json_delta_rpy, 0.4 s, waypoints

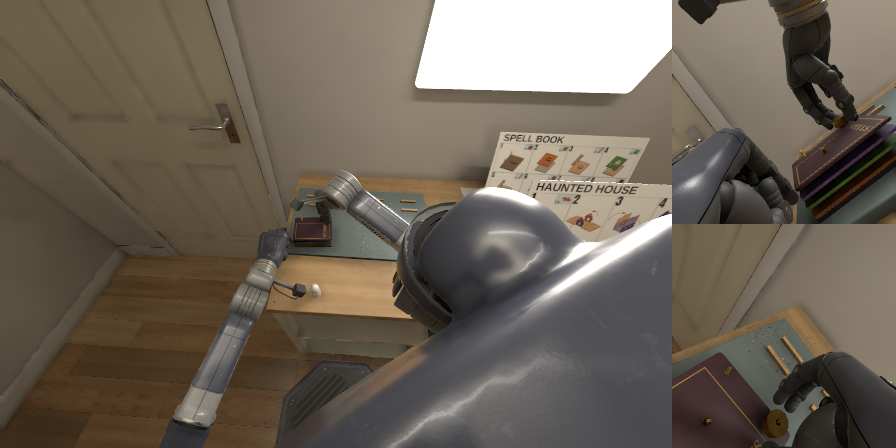R 468 -335 70, -1 0 -100, 92 -39 -1, 35, tips 15 22 124, 23 71 125, 7 72 125, -10 41 65, -21 39 59. L 477 -201 51, 43 -51 -74, -48 57 -67, 0, tips 21 -44 80, 18 -48 124, 6 -43 74, -10 -40 66, -22 -39 60. Base. Head -41 52. Camera 89 -51 627, 46 -41 -79, -66 -75 0

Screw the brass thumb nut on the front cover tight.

{"right": {"position": {"x": 0.8, "y": 0.3, "z": 0.0}, "rotation": {"roll": 0.0, "pitch": -0.1, "yaw": 47.1}, "thumb": {"thumb_x": 0.2, "thumb_y": 0.7, "thumb_z": 0.7}, "index": {"index_x": 0.0, "index_y": 0.2, "index_z": 0.0}, "middle": {"middle_x": 0.0, "middle_y": -0.1, "middle_z": 0.0}, "ring": {"ring_x": 0.0, "ring_y": 0.3, "ring_z": -0.2}, "little": {"little_x": -0.4, "little_y": 0.2, "little_z": -0.8}}, "left": {"position": {"x": 5.6, "y": -6.1, "z": -0.6}, "thumb": {"thumb_x": 0.0, "thumb_y": -0.1, "thumb_z": -0.1}, "index": {"index_x": -0.3, "index_y": -0.9, "index_z": -0.1}, "middle": {"middle_x": 0.3, "middle_y": 0.2, "middle_z": 0.0}, "ring": {"ring_x": 0.0, "ring_y": 0.0, "ring_z": -0.1}, "little": {"little_x": 0.2, "little_y": 0.1, "little_z": 0.6}}, "base": {"forward": 0.1, "left": 0.0, "turn_left": 0.0}, "head": {"pan": 0.1, "tilt": 0.0}}
